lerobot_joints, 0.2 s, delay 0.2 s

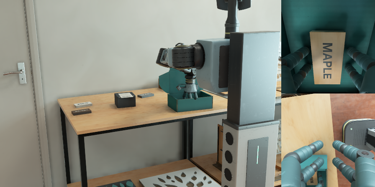R joints 73 64 -74 119 84 -94 -122, 414 -240 140, 0 0 -100, -100 7 0, 15, tips 19 -16 131, 19 16 131, -19 16 131, -19 -16 131. L joints 85 -3 -111 58 -83 70 57, 510 -39 19, 0 0 -100, 100 -7 0, 67, tips 18 41 131, 19 -42 131, -19 -41 131, -19 41 131. Torso joints 688. Base. Camera -1174 869 545, 92 -32 -23, -33 -94 -3
{"right_j1.pos": 73.5, "right_j2.pos": 63.6, "right_j3.pos": -74.3, "right_j4.pos": 119.5, "right_j5.pos": 83.9, "right_j6.pos": -94.2, "right_j7.pos": -121.6, "right_grip.pos": 14, "right_thumb_x.pos": 18.6, "right_thumb_y.pos": -16.1, "right_thumb_z.pos": 131.4, "right_index_x.pos": 18.6, "right_index_y.pos": 15.6, "right_index_z.pos": 131.0, "right_middle_x.pos": -18.6, "right_middle_y.pos": 15.9, "right_middle_z.pos": 131.3, "right_ring_x.pos": -18.6, "right_ring_y.pos": -15.9, "right_ring_z.pos": 130.9, "left_j1.pos": 85.0, "left_j2.pos": -2.7, "left_j3.pos": -111.0, "left_j4.pos": 57.9, "left_j5.pos": -83.2, "left_j6.pos": 69.6, "left_j7.pos": 56.5, "left_grip.pos": 60, "left_thumb_x.pos": 18.4, "left_thumb_y.pos": 41.2, "left_thumb_z.pos": 131.5, "left_index_x.pos": 18.6, "left_index_y.pos": -41.7, "left_index_z.pos": 130.9, "left_middle_x.pos": -18.6, "left_middle_y.pos": -41.5, "left_middle_z.pos": 130.9, "left_ring_x.pos": -18.6, "left_ring_y.pos": 41.1, "left_ring_z.pos": 131.1, "t1.pos": 688.1, "forward.pos": 0.0, "left.pos": 0.0, "turn_left.pos": 0.0}

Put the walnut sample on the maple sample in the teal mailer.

{"right_j1.pos": 73.5, "right_j2.pos": 63.6, "right_j3.pos": -74.3, "right_j4.pos": 119.5, "right_j5.pos": 83.9, "right_j6.pos": -94.2, "right_j7.pos": -121.6, "right_grip.pos": 14, "right_thumb_x.pos": 18.6, "right_thumb_y.pos": -16.3, "right_thumb_z.pos": 131.5, "right_index_x.pos": 18.6, "right_index_y.pos": 15.9, "right_index_z.pos": 131.1, "right_middle_x.pos": -18.6, "right_middle_y.pos": 16.7, "right_middle_z.pos": 132.0, "right_ring_x.pos": -18.6, "right_ring_y.pos": -16.2, "right_ring_z.pos": 131.4, "left_j1.pos": 85.9, "left_j2.pos": -2.0, "left_j3.pos": -110.7, "left_j4.pos": 59.2, "left_j5.pos": -83.0, "left_j6.pos": 70.1, "left_j7.pos": 56.9, "left_grip.pos": 61, "left_thumb_x.pos": 18.4, "left_thumb_y.pos": 42.6, "left_thumb_z.pos": 131.5, "left_index_x.pos": 18.6, "left_index_y.pos": -42.6, "left_index_z.pos": 130.9, "left_middle_x.pos": -18.6, "left_middle_y.pos": -42.4, "left_middle_z.pos": 130.9, "left_ring_x.pos": -18.6, "left_ring_y.pos": 42.6, "left_ring_z.pos": 131.1, "t1.pos": 688.2, "forward.pos": 0.0, "left.pos": 0.0, "turn_left.pos": 0.0}
